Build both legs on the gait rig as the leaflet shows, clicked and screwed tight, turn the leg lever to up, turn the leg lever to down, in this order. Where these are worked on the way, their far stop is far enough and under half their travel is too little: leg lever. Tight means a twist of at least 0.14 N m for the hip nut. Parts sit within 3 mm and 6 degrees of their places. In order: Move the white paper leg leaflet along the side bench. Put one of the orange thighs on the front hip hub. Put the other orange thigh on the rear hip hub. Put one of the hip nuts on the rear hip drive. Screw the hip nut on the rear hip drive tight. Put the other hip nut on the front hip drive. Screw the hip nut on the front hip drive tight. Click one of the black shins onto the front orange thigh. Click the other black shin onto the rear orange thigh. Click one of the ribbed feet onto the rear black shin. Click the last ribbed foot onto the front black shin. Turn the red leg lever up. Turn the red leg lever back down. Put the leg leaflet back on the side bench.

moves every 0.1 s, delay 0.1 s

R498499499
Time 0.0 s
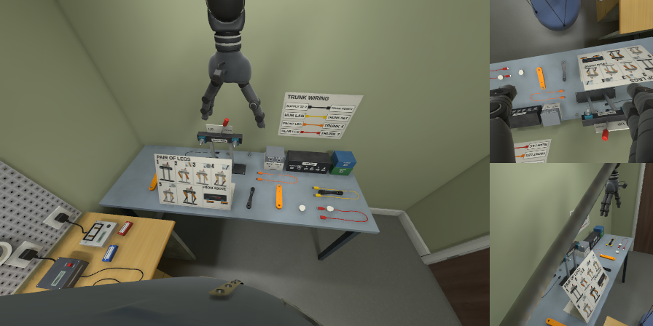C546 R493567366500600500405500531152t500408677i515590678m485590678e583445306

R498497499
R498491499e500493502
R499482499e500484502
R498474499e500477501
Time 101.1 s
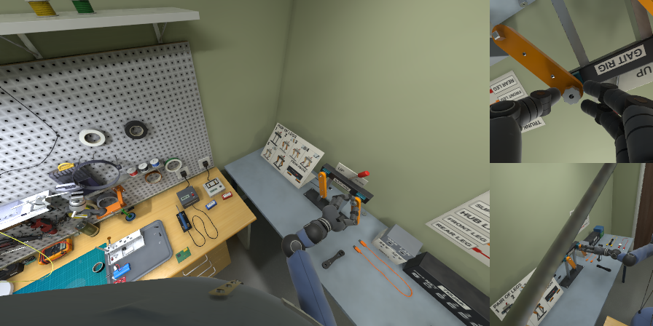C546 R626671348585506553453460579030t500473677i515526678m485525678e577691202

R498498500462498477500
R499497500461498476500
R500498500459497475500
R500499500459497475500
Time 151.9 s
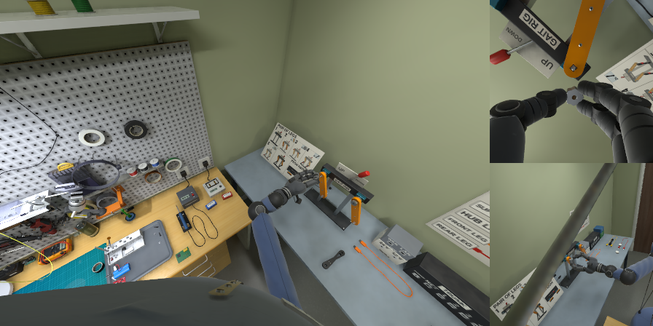C546 R590664387581500558455563564013t500483674i515518676m485519677e546691236

hold
hold
R499499499
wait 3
R500499499
R502499498 B500501502
R506499495500501500500 B501502505
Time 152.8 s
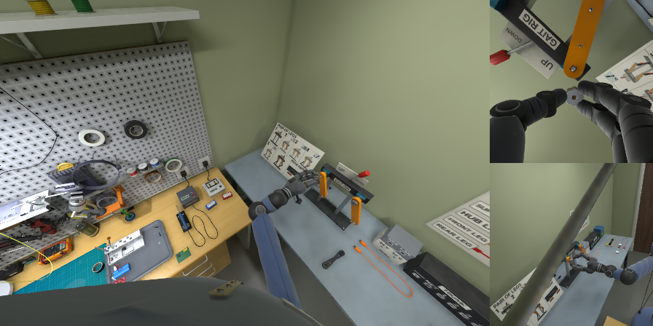C546 R590664386581500558455563563013t500483674i515518676m485519677e547691236

R509498493 B501502507
R512499492500502500500 B501503509
R515499490500502500500 B500505511
R518499488500503500500 B501505513
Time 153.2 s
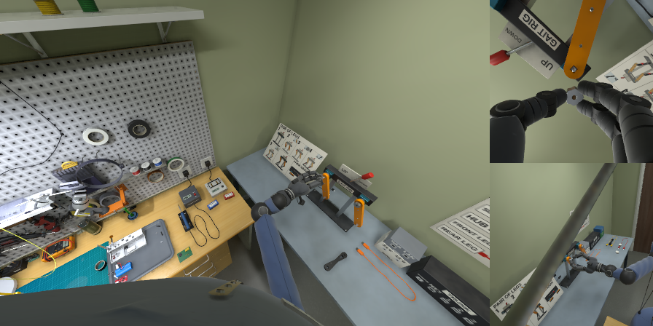C546 R595664384583500556456562564013t500483674i515518676m485519677e548691234

R521498485500503499500 B501506515
R524498484500504499500 B501507518
R525498482500504500500 B501507519
R527498480500505500500e513501492 B501507521
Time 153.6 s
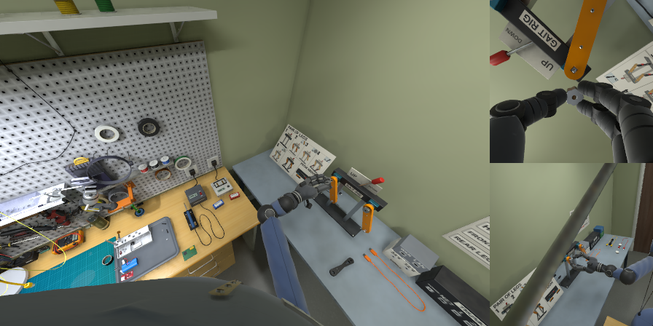C546 R603664379585500553459563566013t500483674i515518676m485519677e552692231

R529499479500505500500 B502508522
R529499478500505500500 B502509522
R531499476500505500500 B501509523
R531498474500505500500 B501509524
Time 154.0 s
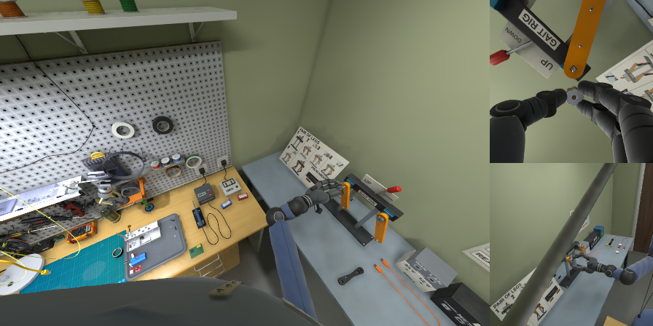C546 R616665370588500548463563568013t500483674i515518676m485519677e557692227

R531498473500505500500 B502510525
R531499473500505499500e516500487 B502510525
R530499473500506499500e516500487 B502509525
R529498473500505500500 B501509524
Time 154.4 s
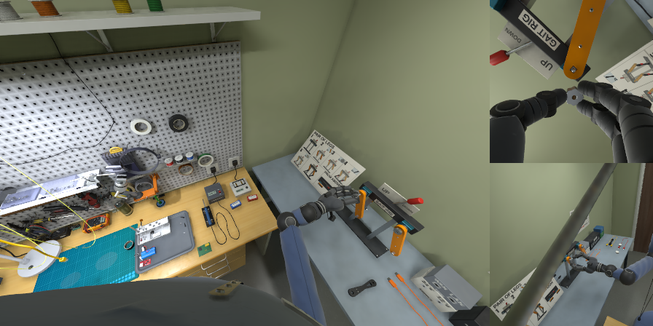C546 R630665360591500542468563571013t500483674i515518676m485519677e563693221

R528498473500505500500 B501509523
R526498472500505500500 B502509523
R524498473500505500500 B502509523
R524499475500505500500 B501508521
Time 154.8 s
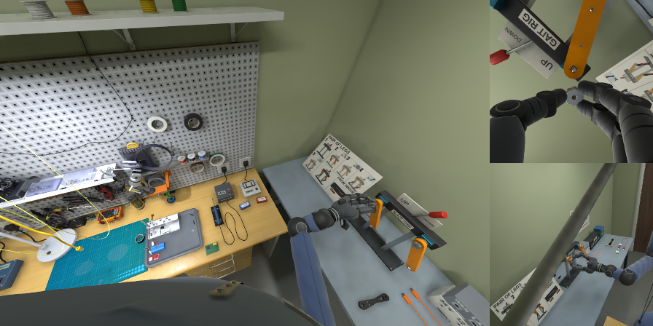C546 R642665349594500535472563573013t500483674i515518676m485519677e568692215

R521498476501505500500 B501507520
R519498477501504500500e512499488 B501507518
R517499479500503500500 B501506516
R515499482499503499500 B501506514
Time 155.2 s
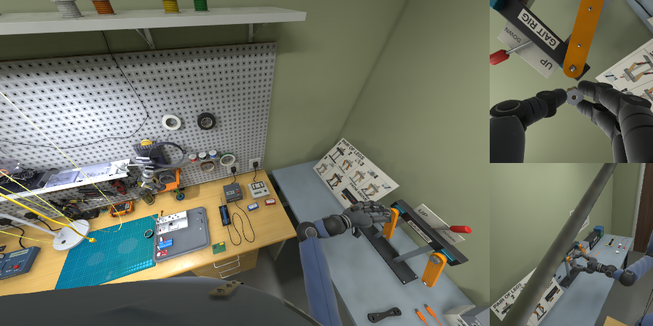C546 R653665337596500529477563575013t500483674i515518676m485519677e573692209

R512498484500503500500 B501505513
R509498487500503500500 B501504511
R507498490 B501503508
R505499492 B500502505
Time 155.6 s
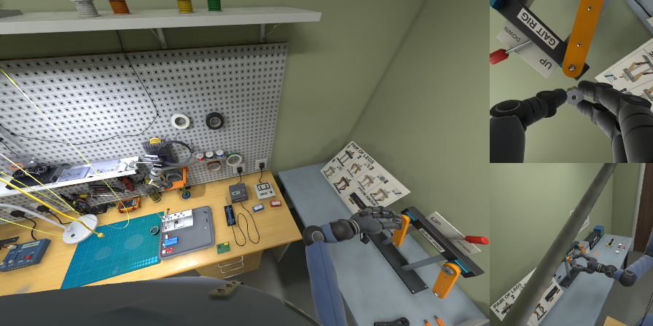C546 R658665332597500526480563575013t500483674i515518676m485519677e574691206

R502498495 B500501503
R500498497
hold
hold
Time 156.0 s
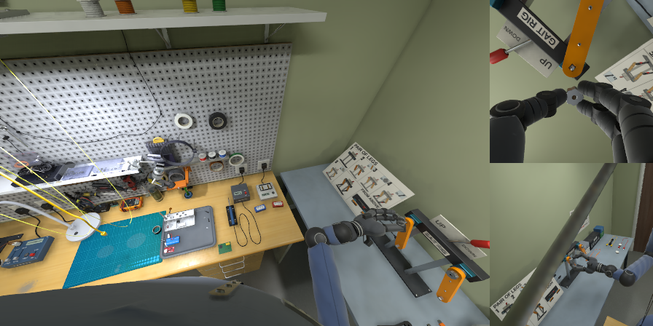C546 R660665330597500525480563575013t500483674i515518676m485519677e575691205

hold
hold
R502504493500499499500e494499488
R506510488501498498500e486499477
R508512486501497497500e482498474
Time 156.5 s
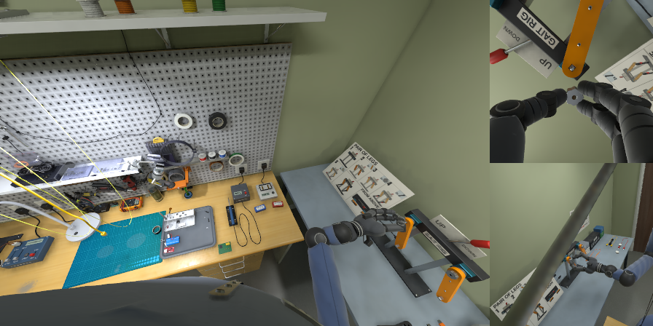C546 R661666328597500526480563575013t500483674i515518676m485519677e572691201

R507510488501497497500e483498478
R506507492e491498486
R505504496e500499493
R506501499
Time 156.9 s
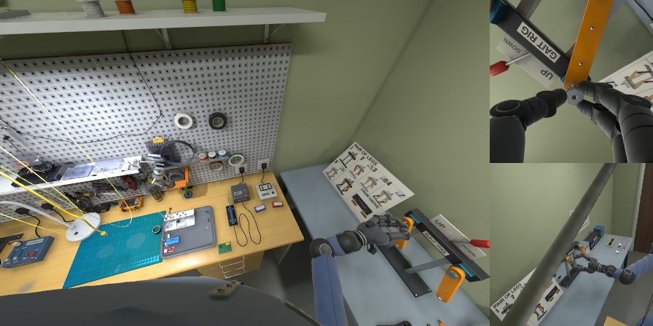C546 R664670325596497529480563575013t500483674i515518676m485519677e567691196

R507500501
R507498502
R506497502
R503497501
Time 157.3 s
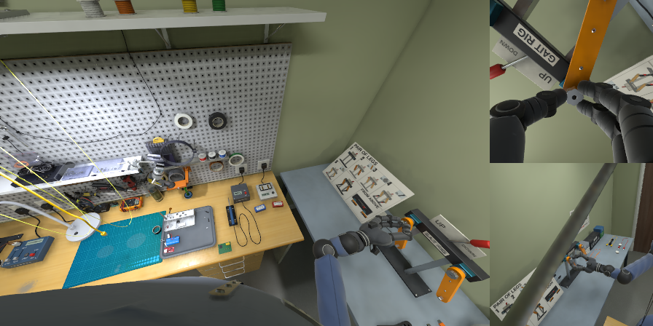C546 R668671326596496529480563575013t500483674i515518676m485519677e570690196

hold
hold
R501498500t500519492i500485495m500484494
R502498500
hold
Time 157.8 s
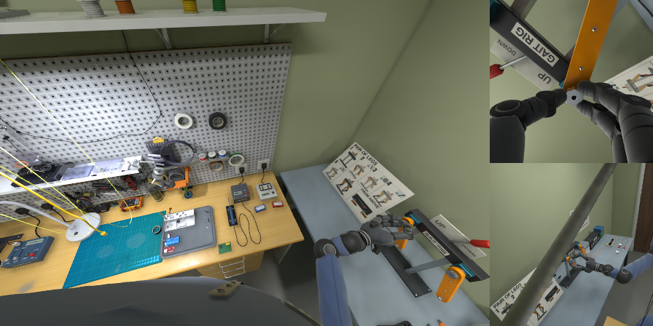C546 R669671326596497529479563575013t500482674i515517676m485518676e570690196

hold
R502498500519499505500
R501498499538499511500
R500499499548498513500t500518492i500487495m500485495
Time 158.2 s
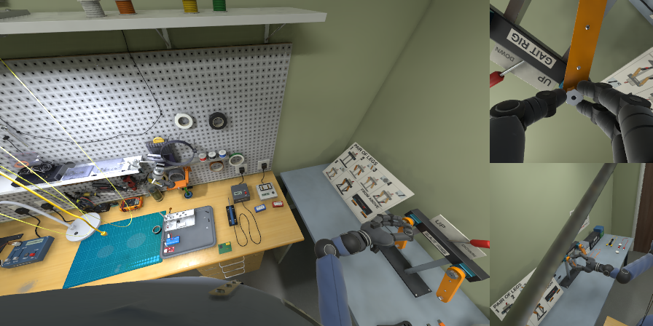C546 R669671326596497529476548584013t500482674i515517676m485518676e569691196

R500499499549498513500
R500498499549498514500
R499498499549498514500
R499498499549498514500e484501505
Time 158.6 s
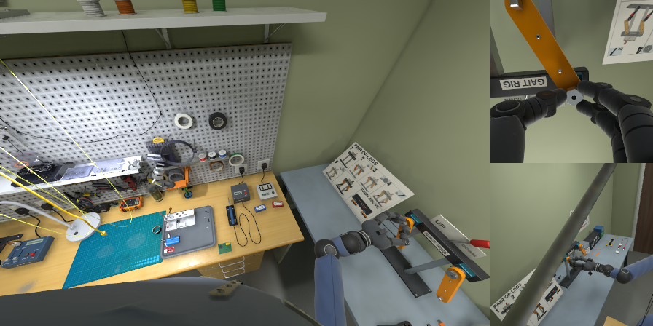C546 R668672326596497529471469591013t500482674i515518676m485518677e558691197

R499498499548498513500
R499498499548498513500t500517493i500487495m500486495
R499498499546499513500t500516493e492499504
R499497499544499513500m500487495e498499502
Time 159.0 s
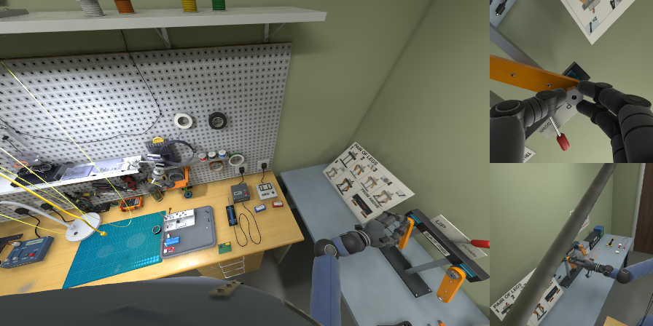C546 R668672326596497529483415549013t500482675i515518676m485518677e552691199

R500497499543498512500i500488495e503500499
R500497499544498512500e504501499
R499497498544498512500e503501499
R499497498545498512500e504500499
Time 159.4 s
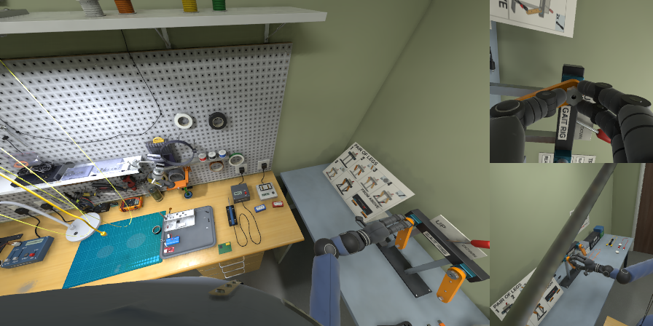C546 R668672326596497529498400497013t500482675i515517676m485518676e552691199

R499497498544498512500e503500500
R499497498544498513500e503500500
R499497498545498513500e500500501
R499498498545499513500e501499501
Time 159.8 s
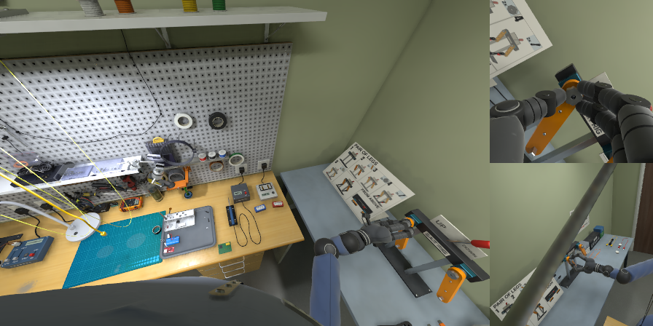C546 R668671327595497530519428433014t500481675i515517676m485517676e553691199

R499498498545499512500e504500500
R499498498544498512500e502500499
R499498498544498512500t500519492i500489496m500489496e503500499
R499498498544498513500e498500501
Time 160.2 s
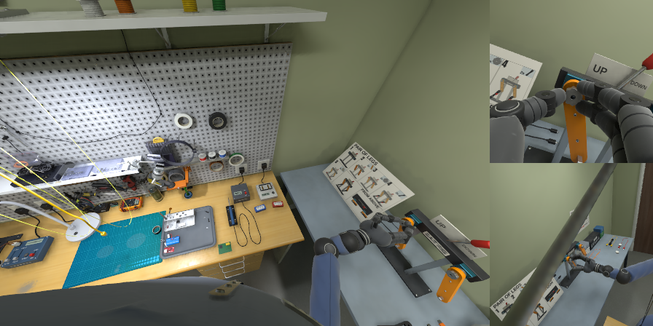C546 R668671327596497529529486405014t500481675i515516676m485517676e553691200

R499498498544498513500e501500500
R499498498544498513500e503500499
R499498498544498512500e502500499
R499498498545499512500e503500499
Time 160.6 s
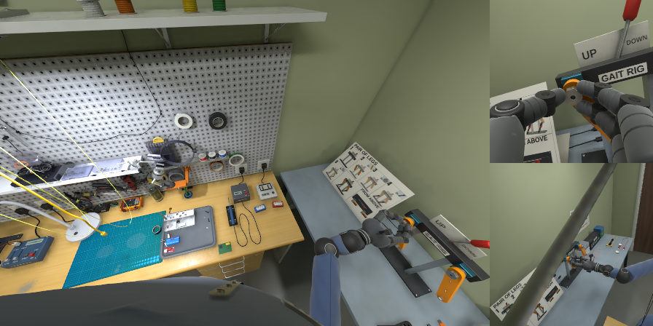C546 R668671327595497530528543414014t500481675i515516676m485517676e553691200

R499498498544499512500t500518492i500491497m500490497e500500500
R499498498544498513500e501500499
R499498498544498513500e501500499
R499498498535499510500e507500497
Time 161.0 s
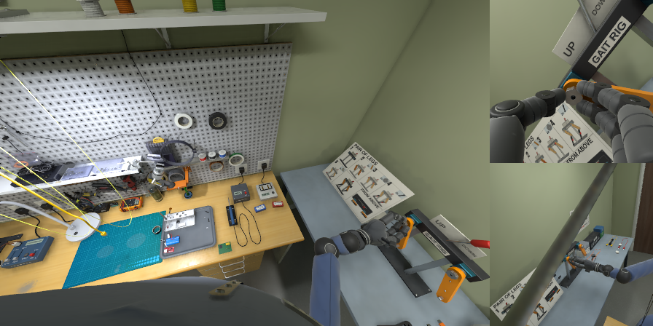C546 R668670327596497529516589458014t500481675i515517676m485518676e552691200

R499498498518499504500
Rt500516493
R499499499500500500500i500491497m500490497
hold
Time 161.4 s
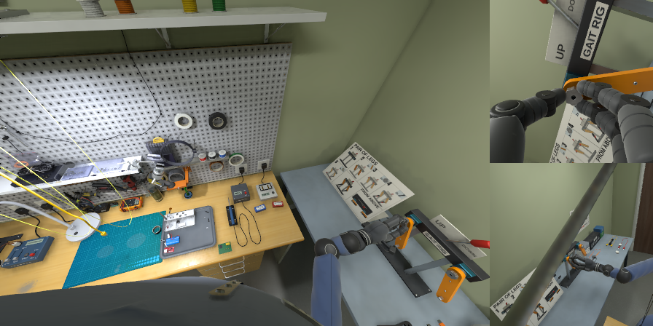C546 R668670326595497530509598481014t500481675i515517676m485518677e554691199

Ri500492497
R499498499499503502500t500508497i500496499m500495499
R498497500498509507500t500499500i500499500m500499500
R498497500498510508500t500498500i500501500m500501500
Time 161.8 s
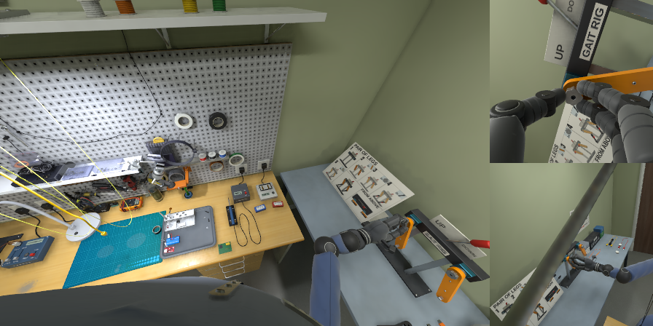C546 R668670327597502524504598479015t500480675i515517677m485519677e550692206

R498498500499506505500t500497500i500503500m500503500
R498498499488502499500t500497500i500503500m500504500
R499498499469499495500i500503500e512501499
R499499499455497492500
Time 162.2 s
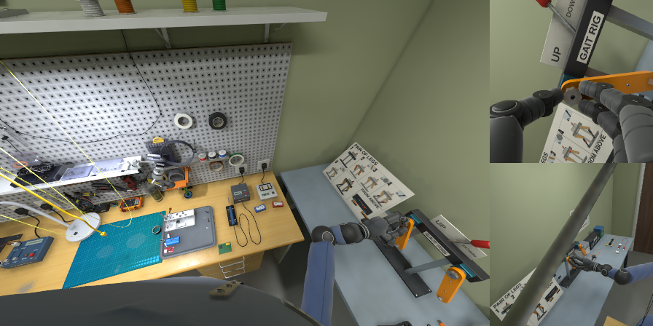C546 R668670326598506519502591459022t500477676i515520677m485522677e549692211

R499499500450497491500
R498499501450497491500i500501500e519501497
R498499501450497491500
R499499500449497491500e520500497
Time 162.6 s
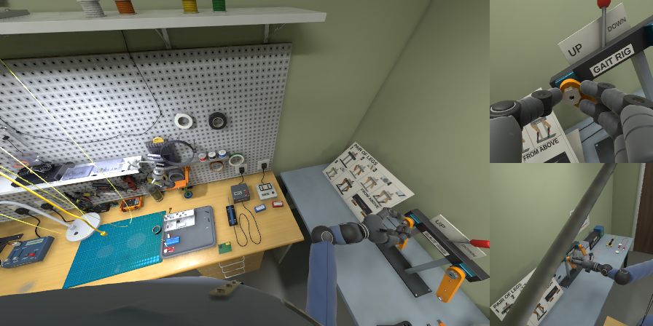C546 R668671327598506520514548413024t500476676i515522677m485523677e554692210

R499499500450497491500t500499500i500502500m500501500
R499499500450497491500e518500498
R499499499451498491500
R498499499451498491500t500499501i500501501e517500498
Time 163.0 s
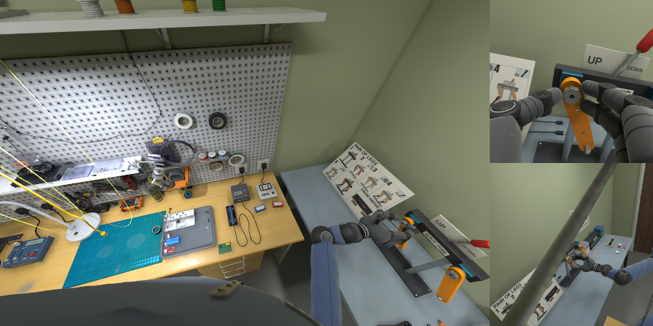C546 R668671327598506519520476405026t500475676i515523677m485524677e562692208

R498499499452497491500t500498501i500502501m500501501
R499499499451497492500m500502501
R499498499451497492500e515499499
R499498499452497492500m500501500
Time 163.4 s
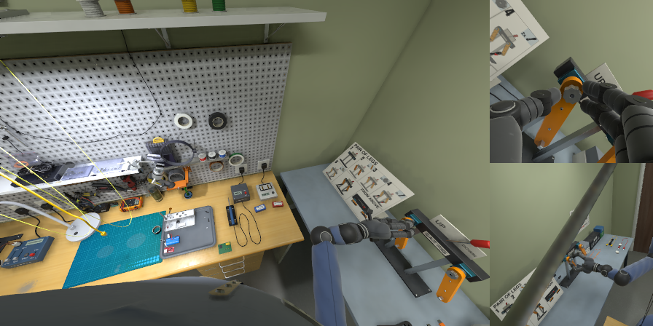C546 R668671327598506519515413452029t500473677i515525678m485525678e569692207

R499499498453498491500e499500500
R499499498454498491500e490501502
R498498499455498492500
R498498499454497492500
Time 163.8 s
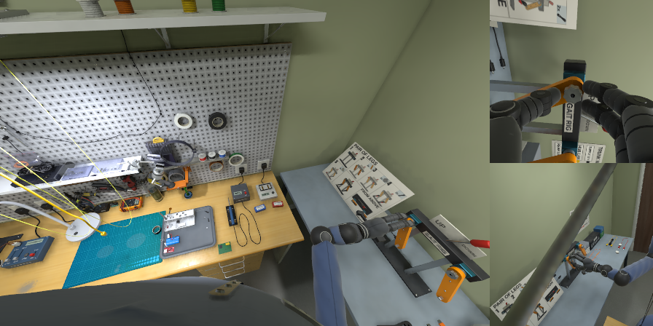C546 R668671326598506519503402518029t500473677i515525678m485526678e568692207

R499498499454497492500
R500498498454497492500e494500501
R499498499455498492500
R497498499454498492500
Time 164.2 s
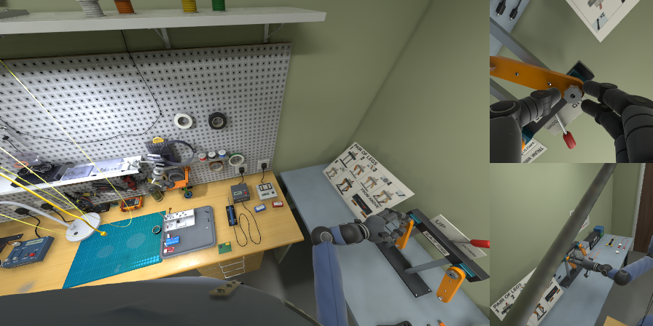C546 R668671326598507519490434574029t500473677i515525678m485526678e568692207

R498497499453497491500
R500498499453497491500
R500498499454497492500e492500501
R499497500455498492500
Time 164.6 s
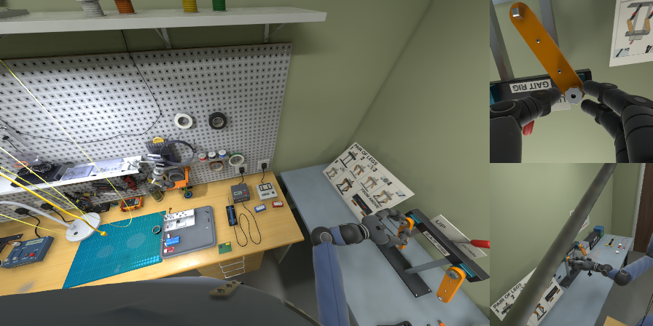C546 R668671326598506519481497598029t500473677i515525678m485526678e570692207

R497498500455498492500
R499498500453497491500
R501498499452497491500
R501498499452497491500
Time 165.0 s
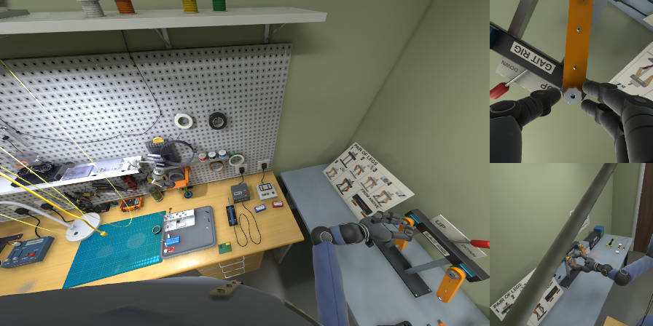C546 R668671326598506519481561577029t500473677i515525678m485526678e573692206

R499498500462498493500
hold
R498498500495500499500
hold
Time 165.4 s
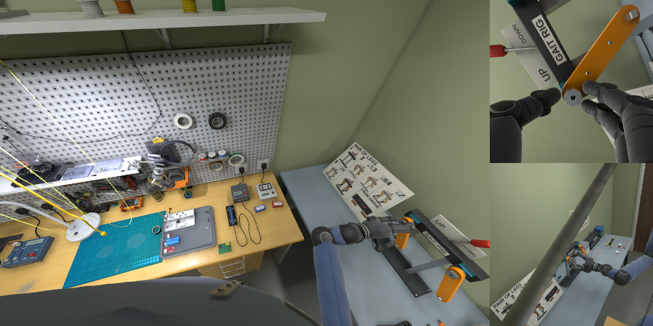C546 R668671326598506519485584551029t500473677i515525678m485526678e574691206

hold
Rt500505500i500496500m500495500
hold
Rt500505500i500495500m500495500
Rt500504500i500495500m500495500
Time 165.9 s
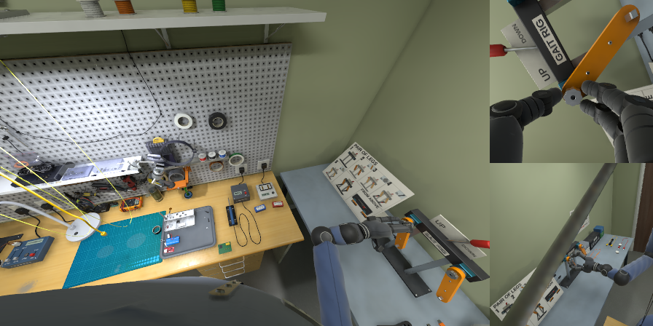C546 R668671326598506519485584551022t500477677i515522678m485522678e574691206

Rt500507498i500495499m500495499
Rt500514494i500490496m500489496
R499498499510501502500i500492497
R499499499529502505500t500511496m500491497e495501501
